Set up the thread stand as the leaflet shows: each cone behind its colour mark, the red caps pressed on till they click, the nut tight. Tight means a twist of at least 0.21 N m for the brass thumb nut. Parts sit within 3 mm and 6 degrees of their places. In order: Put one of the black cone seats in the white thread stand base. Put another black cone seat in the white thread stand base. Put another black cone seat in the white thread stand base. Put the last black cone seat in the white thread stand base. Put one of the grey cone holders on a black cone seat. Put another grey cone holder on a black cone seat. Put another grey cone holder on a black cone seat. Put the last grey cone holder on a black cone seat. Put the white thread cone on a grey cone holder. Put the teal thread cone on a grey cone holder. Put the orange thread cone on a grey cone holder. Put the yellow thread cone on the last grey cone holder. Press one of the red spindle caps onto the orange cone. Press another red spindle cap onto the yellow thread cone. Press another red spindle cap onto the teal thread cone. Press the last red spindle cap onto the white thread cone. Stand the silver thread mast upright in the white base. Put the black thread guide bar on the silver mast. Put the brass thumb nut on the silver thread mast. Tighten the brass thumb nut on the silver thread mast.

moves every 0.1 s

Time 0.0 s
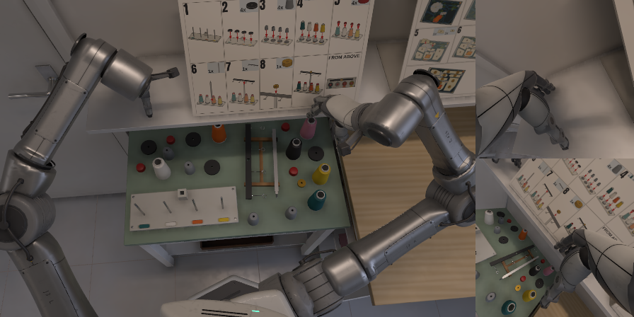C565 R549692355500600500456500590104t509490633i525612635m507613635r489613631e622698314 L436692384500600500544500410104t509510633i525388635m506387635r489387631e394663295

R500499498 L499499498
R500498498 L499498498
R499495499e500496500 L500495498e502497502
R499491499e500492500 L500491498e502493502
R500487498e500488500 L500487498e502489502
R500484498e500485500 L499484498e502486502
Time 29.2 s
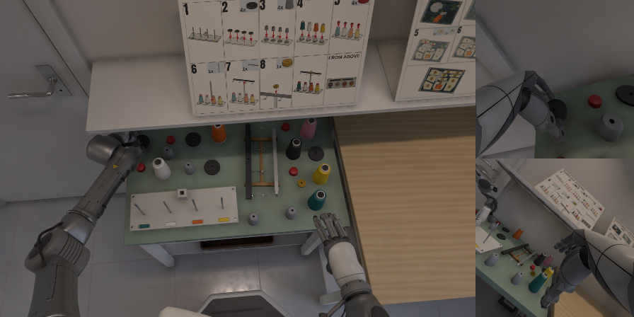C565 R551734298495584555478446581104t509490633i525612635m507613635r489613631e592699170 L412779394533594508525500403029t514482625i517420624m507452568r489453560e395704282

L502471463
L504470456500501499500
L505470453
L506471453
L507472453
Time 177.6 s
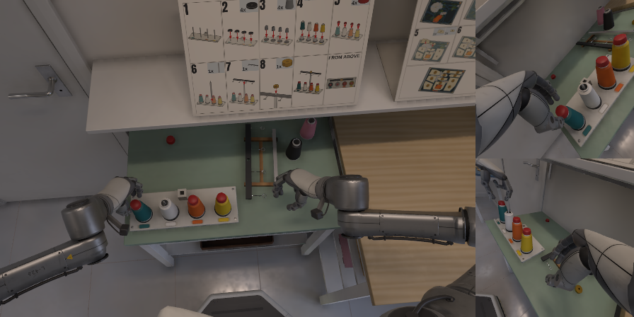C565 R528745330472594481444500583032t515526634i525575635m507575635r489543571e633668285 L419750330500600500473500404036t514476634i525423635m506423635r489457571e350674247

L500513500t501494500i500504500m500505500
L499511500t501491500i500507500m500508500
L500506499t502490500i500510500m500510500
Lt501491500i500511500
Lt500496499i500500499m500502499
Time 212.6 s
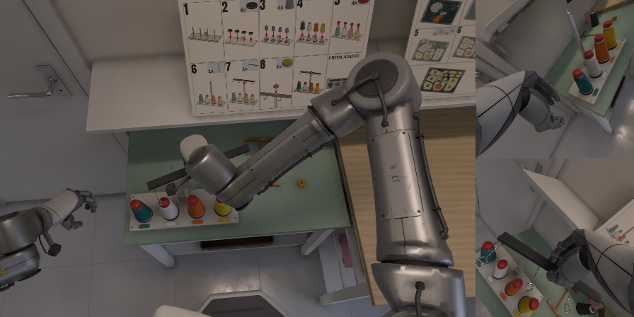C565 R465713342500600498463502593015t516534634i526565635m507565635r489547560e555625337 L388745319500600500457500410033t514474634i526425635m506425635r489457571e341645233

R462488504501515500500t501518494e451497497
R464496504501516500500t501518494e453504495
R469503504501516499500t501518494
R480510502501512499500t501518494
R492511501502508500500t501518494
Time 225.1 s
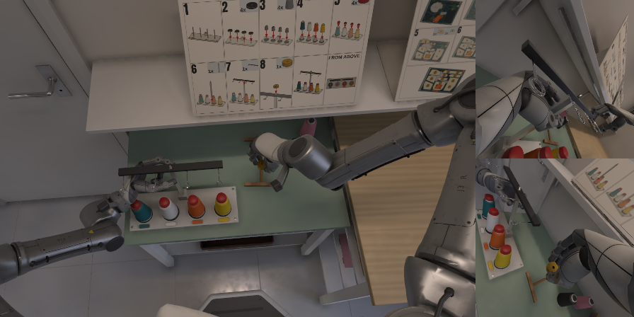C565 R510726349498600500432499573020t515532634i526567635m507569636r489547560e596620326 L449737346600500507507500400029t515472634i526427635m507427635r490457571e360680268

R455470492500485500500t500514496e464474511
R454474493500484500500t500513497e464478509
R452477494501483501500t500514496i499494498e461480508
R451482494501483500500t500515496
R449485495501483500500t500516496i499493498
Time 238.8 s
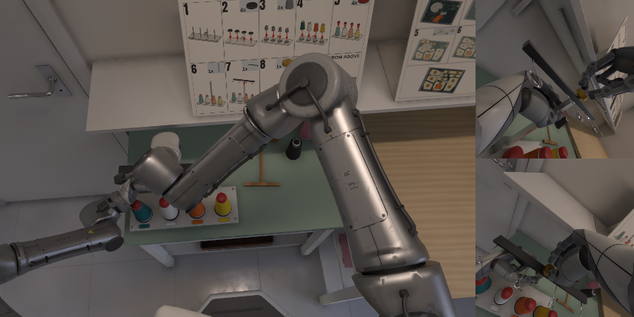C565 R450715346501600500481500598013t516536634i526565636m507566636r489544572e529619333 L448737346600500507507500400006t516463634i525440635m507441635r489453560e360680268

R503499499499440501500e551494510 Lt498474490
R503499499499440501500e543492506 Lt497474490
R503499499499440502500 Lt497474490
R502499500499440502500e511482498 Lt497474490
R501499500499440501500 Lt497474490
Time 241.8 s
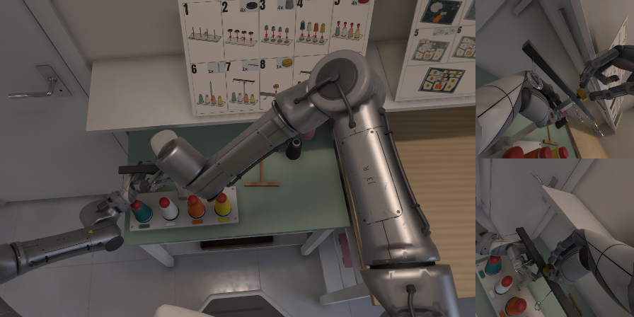C565 R450715346501600501450500586013t516536634i526565636m507566636r489544572e541622336 L448737346600500507507500400006t516463634i525441635m507441634r489453560e360680268

R503499499499440501500e529483501 Lt496475490
R502499500499440502500 Lt496475490
R500499500499440502500 Lt495474490
R500498501499445501500 Lt495474490
R501496501499466501500 Lt495475490
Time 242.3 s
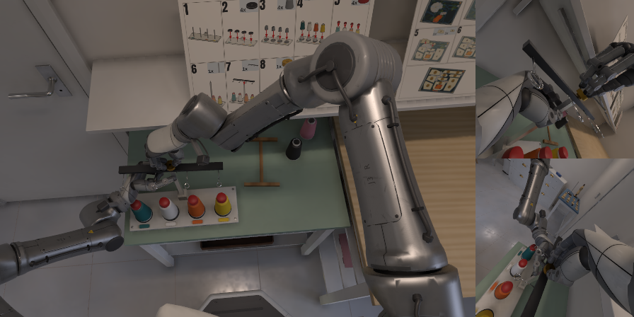C565 R450715346500600502401500488012t516536634i526565636m507565635r489544572e539607333 L448737346600500507507500400006t516463634i525441635m507441634r489453560e360680268

R502496501499488500500m500501500 Lt495475490
R504499500499498500500 Lt495475490
R503499500 Lt495475490
Lt495475490
Lt495475490
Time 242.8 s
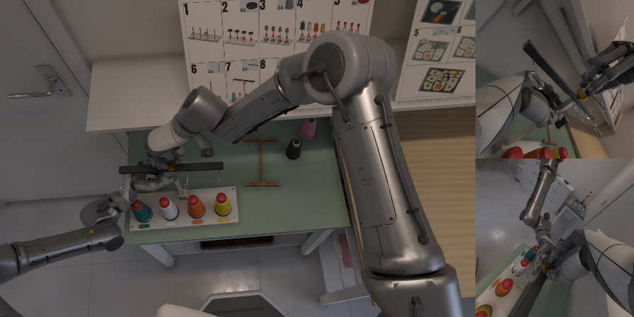C565 R451715346500600500401500484013t516536634i526565636m507565635r489544572e536604332 L449737346600500507507500400006t516463634i525441635m507441634r489453560e360680268

Lt495475490i498511496
Lt495475490
R502502499 Lt495475490
R502507498 Lt495475490
R501508498500513500500 Lt495475490
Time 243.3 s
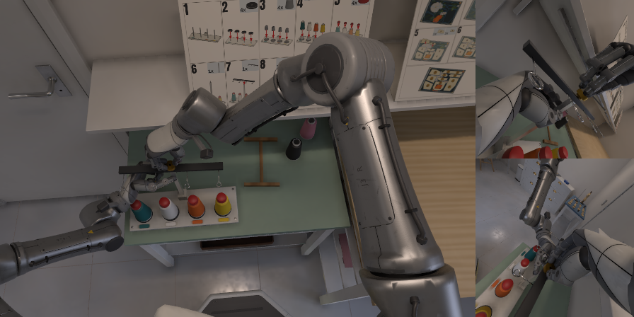C565 R450716346500600500401500486012t516536634i526565636m507564633r489544572e536606332 L448737346600500507507500400006t516463634i526440635m507441634r489453560e360680268

R501506498500535500500e537534513 Lt495475490
R503506498499551500500m500502503e544550514 Lt495475490
R504505499500558500500m500503503e525550509 Lt495475490
R502505499500560500500e499541504 Lt495475490
R500505498500560500500m500504504e476530500 Lt495475490
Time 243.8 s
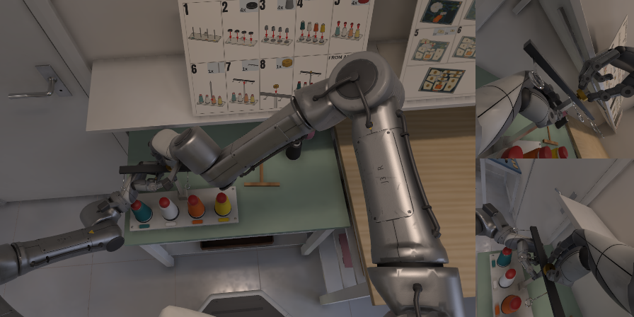C565 R451716346499600500425500567012t516535634i526565636m507563634r489544572e549624336 L449737346600500507507500400006t516463634i526441635m507441634r489453560e360680268

R500505497500560499500m500505504e462523497 Lt495475490
R501506497500560499500e453521494 Lt495475490
R501506498500560499500t500502500m500506504e451522490 Lt495475490
R502506498500560499500m500507504e450525487 Lt495475490
R501506498500560499500m500508505e452526484 Lt495475490
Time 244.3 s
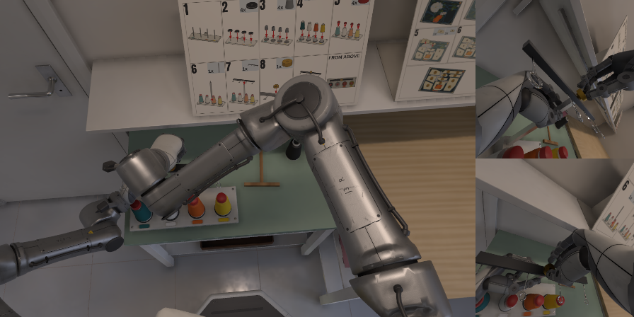C565 R450716346498600500538501592012t516536635i526565636m506562634r489544572e527634333 L448737346600500507507500400006t516463634i526441635m507441634r489453560e360680268

R501506498500560498500m501509505e456522482 Lt495475490
R501503497499548498500e463506484 Lt495475490
R500498497500525499500m501510505e476491490 Lt495475490
R501496498501496500500e493478498 Lt495475490
R503497499500467500500t500499500 Lt495475490
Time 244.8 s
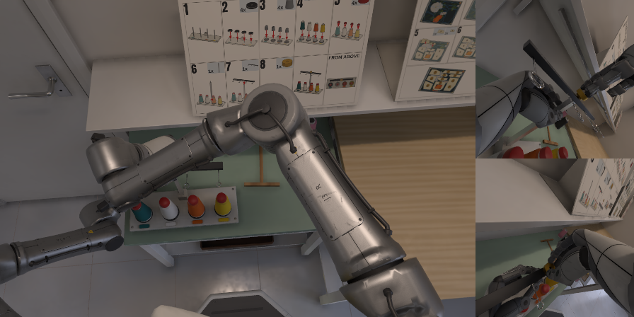C565 R450715346500600500573500569014t516537634i526565636m507570638r489544572e513633328 L448737346600500507507500400006t516463634i526441635m507441634r489453560e361680268

R503498499500448500500 Lt495475490
R503499499500441501500m500497498 Lt495475490
R502499499500440501500m499494497 Lt495475490
R502499498500440501500e548487512 Lt495475490
R501499498500440501500m500497498 Lt494475490
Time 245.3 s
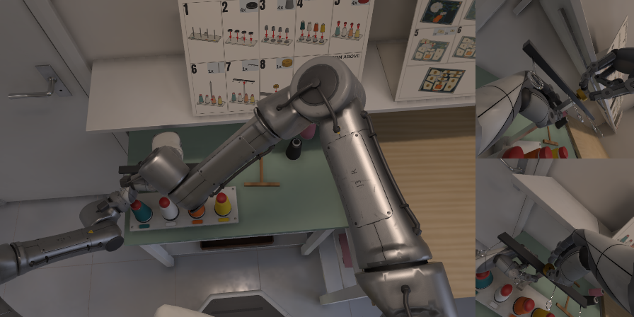C565 R450715346501600500473500596013t516536634i526565636m506566636r489544572e533624334 L448737346600500507507500400006t516463634i526441635m507441634r489453560e360680268

R502499499499440501500e545489506 Lt494475490
R503499500499440501500 Lt494475490
R502498500499440501500e523482500 Lt494475490
R501498500499440502500 Lt494475490
R500498500499440502500 Lt494475490
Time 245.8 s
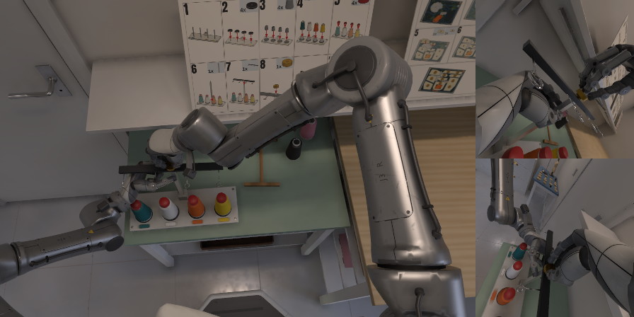C565 R451715345501600500401501517013t516536634i526565636m507565635r489544572e547613335 L449737346600500507507500400006t516463634i526441635m507441634r489453560e360680268

R501500500499452502500e459471488 Lt494475490
R501503501499475501500 Lt494475490
R502507500499504500500 Lt494475490
R502507499499534500500 Lt494475490
R504506499499553500500m500502502e543549514 Lt494475490i497511495
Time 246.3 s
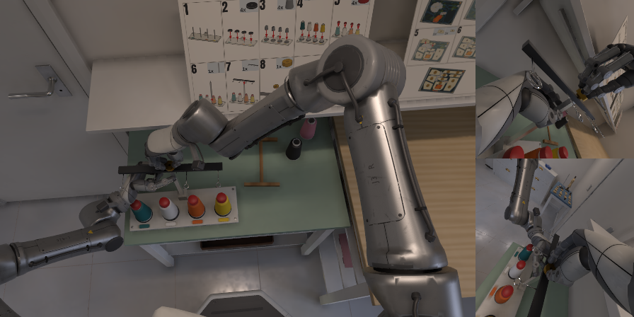C565 R450716345500600500400500506013t516535635i526565636m507563633r489544572e543611334 L448737346600500507507500400006t516463634i526441635m507441634r489453560e360680268

R505505499500559500500m500503503e525551509 Lt494475490
R502505500500561500500m500503504e499542504 Lt494475490
R499505499500561500500t500501500m500504504e476532500 Lt494475490
R500506498500560499500e462523497 Lt494475490
R501506498500560499500t500502500m500505504e453522494 Lt494475490
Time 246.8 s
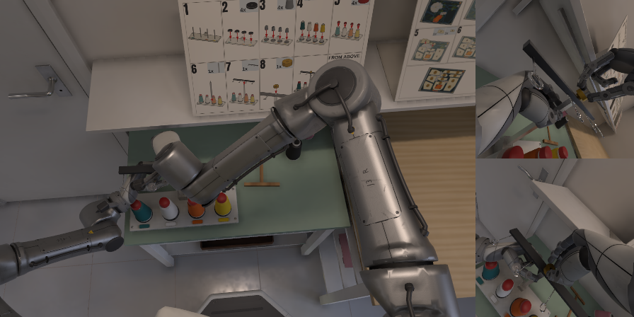C565 R450716346499600499472500596013t516535635i526565636m507562634r489544572e541628336 L448737346600500507507500400006t516463634i525441635m507441634r489453560e360680268

R502506498500560499500m500506504e450521490 Lt494475490
R502506498500560499500t500502499e451521487 Lt494475490
R501506498500560498500t500502499m500507505e452520484 Lt494475490
R501506498500560498500m500508505e455521482 Lt494475490
R500503497500549499500t500503499m500509505e464511484 Lt494475490
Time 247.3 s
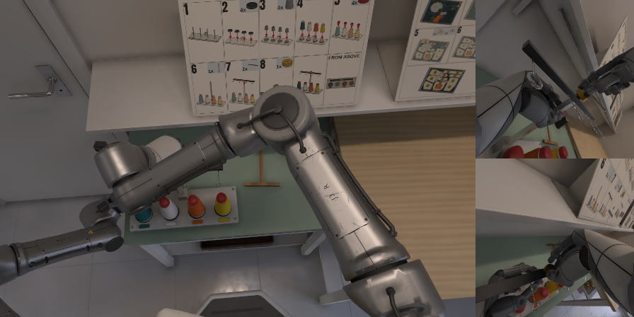C565 R450716346499600500573500568011t516536634i526565636m506562634r489544572e518637330 L448737346600500507507500400006t516463634i525441635m507441634r489453560e360680268

R501498497500526499500m501510505e478495490 Lt494475490
R502496498500496500500t500501500 Lt494475490
R503497499500466500500t500499501m501508503e516482508 Lt494475490
R503498499500448500500e531486514 Lt493475490
R502498499500442500500m500496498 Lt493475490
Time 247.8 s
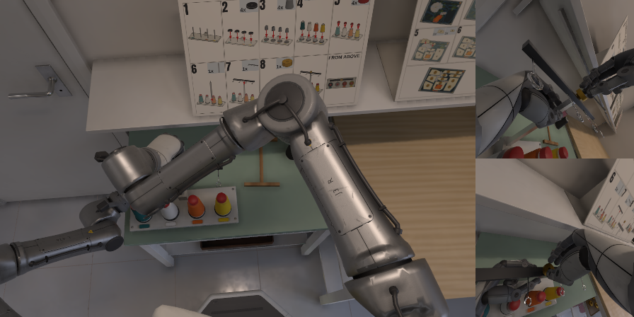C565 R450715346500600500539500592016t516536635i526565636m507572639r489544572e520631331 L448737346600500507507500400006t516463634i525441635m507441634r489453560e361680268

R502499498500440501500m499493497e546486514 Lt493475490
R501499499500440501500m499494497 Lt493475490
R502499499500440501500e548487509 Lt493475490
R502499499499440501500m500499499 Lt493475490
R502499499499440501500e537487503 Lt493475490
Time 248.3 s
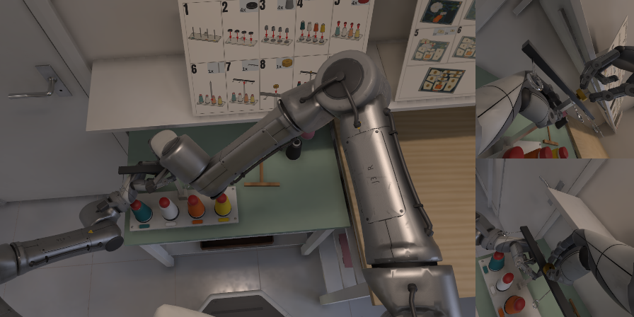C565 R450715345502600500442501582013t516536635i526565636m507565635r489544572e543623336 L448737346600500507507500400006t516463634i525441635m507441634r489453560e360680268

R502499500499440502500 Lt493475490
R501498500499441502500 Lt493475490
R500498501499442502500 Lt493475490
R500497501499452502500e455465487 Lt493475490
R501496501499475501500 Lt493475490
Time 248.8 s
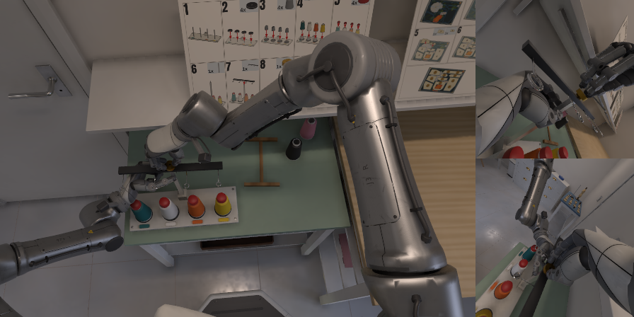C565 R450715346500600501401500486013t516536635i526565636m507565635r489544572e538606333 L448737346600500507507500400006t516463634i525441635m507441634r489453560e360680268

R503498500499492500500 Lt493475490
R503498500499499500500 Lt493475490
Lt493475490
Lt493475490
Lt493475490
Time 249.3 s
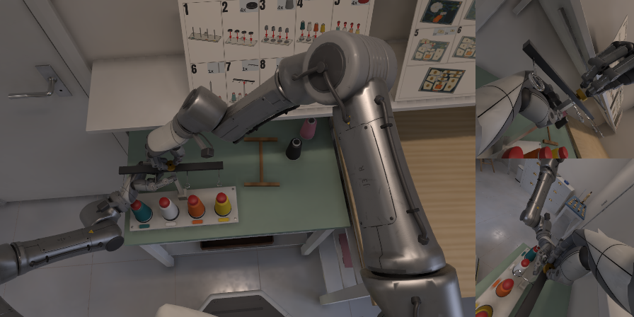C565 R451715346500600500401500483013t516536635i526565636m507565635r489544572e536605332 L448737346600500507507500400006t516463634i525441635m507441634r489453560e360680268

Lt493475490
R501500499 Lt493475490i499510496
R501504499 Lt493475490
R501509499500502500500 Lt493475490
R500508499500519500500 Lt493475490i497509496
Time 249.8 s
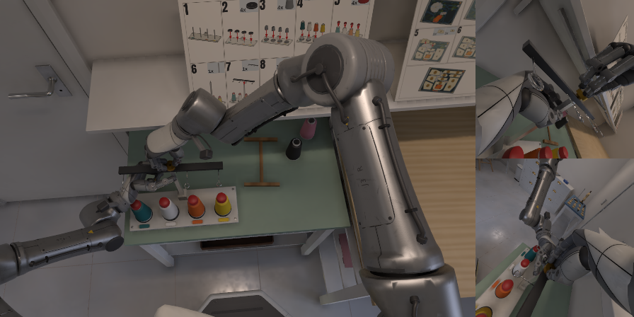C565 R450716346500600500401500488012t516536635i526565636m507563633r489544572e536606332 L448737346600500507507500400006t516463634i527441635m507441634r489453560e360680268

R501506499500542500500e542539514 Lt493475490
R504506499500555500500m500503503e541552513 Lt493475490
R504506500500559500500e520549508 Lt493475490i498510496
R502506499500560500500t500501499m500504503e493539503 Lt493475490
R500506498500560500500m501505503e472528499 Lt493476490
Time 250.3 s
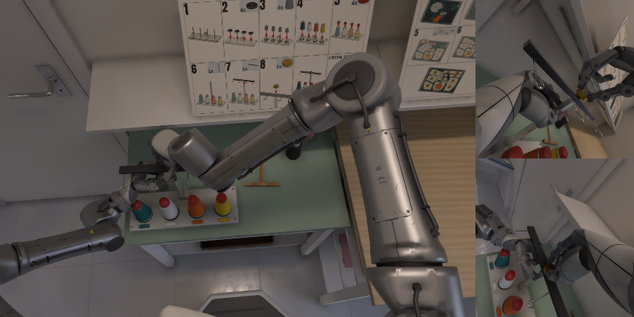C565 R451716346499600499439500579012t516535634i526565636m506563633r489544572e548625336 L449737346600500507507500400006t516463634i526440635m507441634r489453560e361680268

R500506498500560499500m501505504e459522496 Lt493475490
R501506498500560499500m501506504e451522493 Lt493475490
R502505498500560499500e450522489 Lt493475490
R502506498500560499500m500508505e451526486 Lt493475490
R501506498500560498500t500502500e453528483 Lt493475490
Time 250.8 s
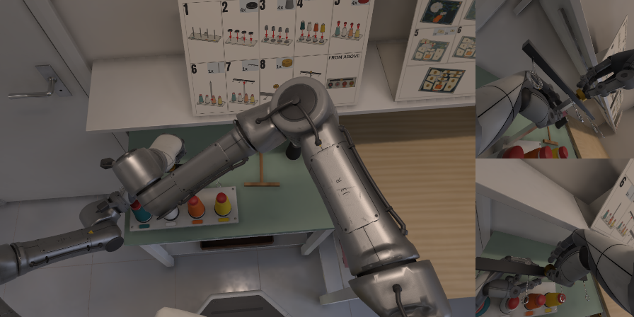C565 R450716346498600500545501589012t516536634i526565636m507563634r489544572e525635333 L448737346600500507507500400006t516463634i526440635m507441634r489453560e361680268

R501506497499559498500m500509505e455519481 Lt493475490m498514492
R501502496500542499500e467502486 Lt493475490
R501497497m500509505e482488493 Lt493475490
R502496498500486500500t500499500m500508504e499478502 Lt493475490
R503498500500459500500e520480510 Lt493475490
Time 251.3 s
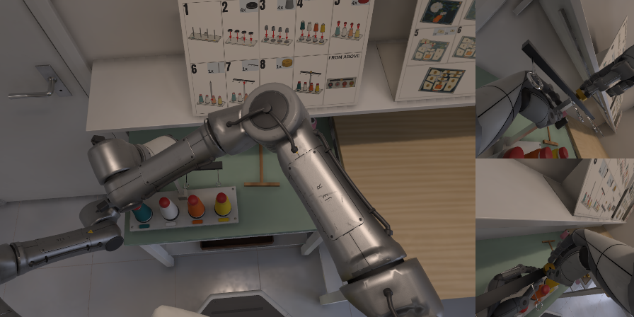C565 R450715346500600500569500573015t516537634i526565636m507571639r489544572e514633328 L448737346600500507507501400006t516463634i526441635m504441634r489453560e360680268

R503498499500445500500m500497499 Lt493475490
R503498498500441500500m500494497 Lt493475490
R502499498500440501500m500494497e545485513 Lt493475490m502514492
R501499499499440501500 Lt493475490
R501499499499440501500e549490509 Lt493475490
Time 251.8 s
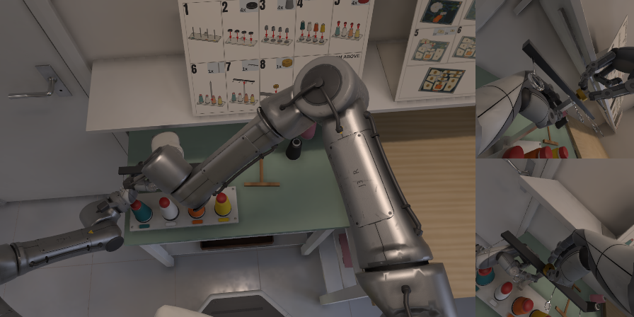C565 R450715346501600500466501594013t516536634i526565636m507566636r489544572e535624335 L448737346600500507507500400006t516463634i526441635m509441634r489453560e360680268

R502499499499441501500e545490506 Lt493475490m498513493
R503498500499441502500e533485502 Lt493475490
R502498500499440502500 Lt493475490
R501498500499440502500 Lt493475490
R500498501499441502500 Lt493475490
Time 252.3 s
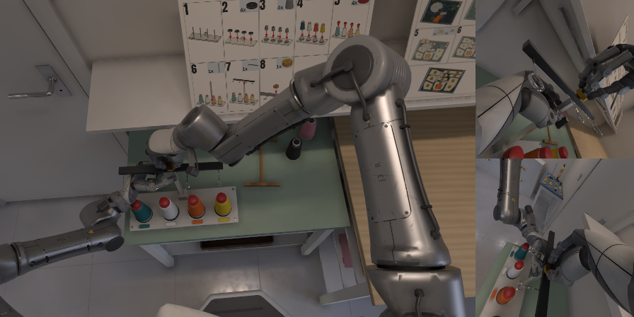C565 R451716345501600501401501510013t516536634i526565636m507565635r489544572e545612335 L448737346600500507507500400006t516463634i526441635m509441634r489453560e360680268

R501501501499458501500e462479490 Lt493475490
R501505501 Lt493475490
R503508500499513501500 Lt493475490
R504507499499540501500 Lt493475490
R504506499499555500500m500503502 Lt493475490
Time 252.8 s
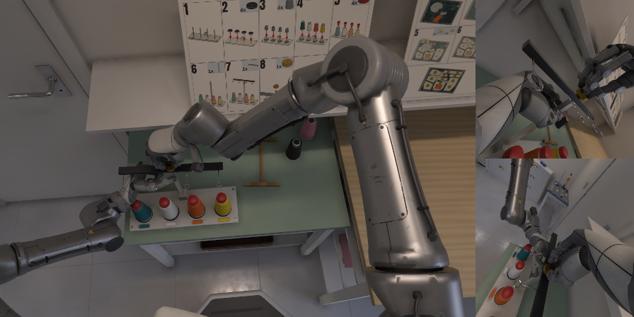C565 R450716346499600500402499522012t516535634i526565636m507563633r489544572e544612335 L449737346600501507507500400006t516463634i526441635m509441634r489453560e361680268

R503506499500559499500i500499500 Lt493475490
R501506499500560499500t500505499i499497499m500501501r500500499e493540503 Lt493475490m497514492
R500506498500560500500t501509497i499495498m500499500r500500497e472527499 Lt493475490
R500506498500561500500t501510497i499495498m500498500e460523496 Lt493475490
R501506498500561499500t500508498r500500497e452522493 Lt493475490
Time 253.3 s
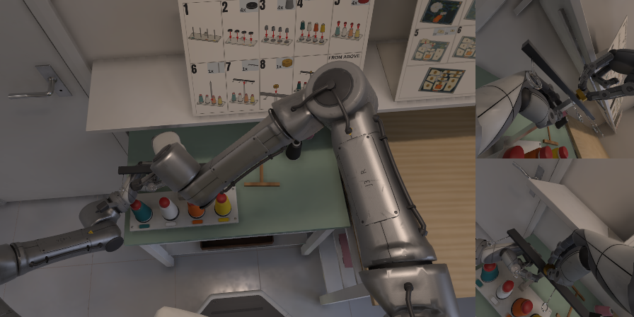C565 R450716346499600499466500594008t517538633i525562634m507563633r489544569e540629336 L448737346600500507507500400006t516463634i526441635m507441634r489453560e361680268

R502505499500560499500t500510497i499496499m500497500r500500497e450522489 Lt493475490e501502502
R501505499500560498500t501510497r500500497e450520486 Lt493475490
R501505499500560498500t501510497r500500497e450518483 Lt493475490e503499502
R501505497500560498500t500508498m500501501r500501497e454519481 Lt493475490
R501502497500545498500t500505499i500498500m500502501r500501497e464508484 Lt493475490
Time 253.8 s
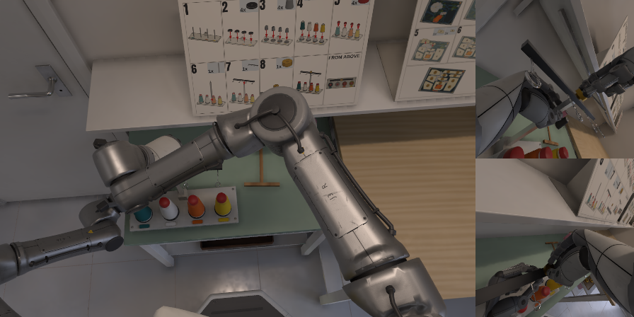C565 R450716346499600500576501565007t517538633i525562634m507560633r489544564e517637329 L448737346600500507507500400006t516463634i526441635m507441634r489453560e361680268

R502497497500520499500t500503499i500499500m500503501r500501497e481494492 Lt493475490
R502495499500490500500t500501499i500499500m500503501r500501499 Lt493475490
R502495499500462500500t499499500i500499500r500500501 Lt493475490
R502497498501446500500t499496502i500503501m500503502r500499506 Lt493475490
R502498498501441500500r500499506 Lt493475490
